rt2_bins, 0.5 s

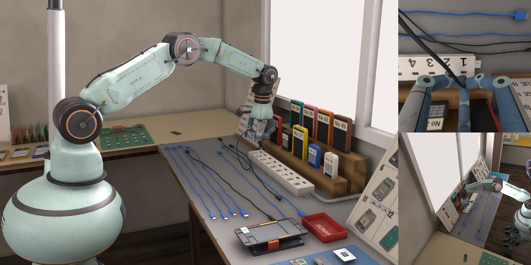R 623 99 82, -4 7 -100, 57 82 3, 0, tips 0 -8 132, 5 5 133, -8 4 131. Base. Camera -63 -1049 515, 34 89 -29, 93 -37 -4

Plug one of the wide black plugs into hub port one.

0 131 128 128 130 130 128 255 128 127 129 130 129 130 126 129 130 128 128 128
